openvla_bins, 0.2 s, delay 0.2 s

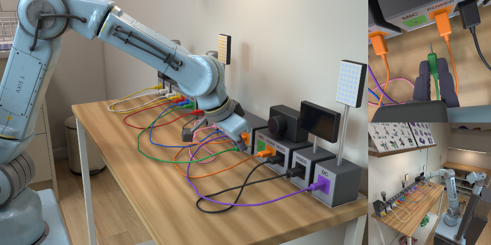R 125 47 883, 48 76 45, 34 31 -89, 11. Base. Camera 1211, -1 -94 -34

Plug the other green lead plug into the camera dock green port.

132 130 131 129 128 128 0 128 128 128
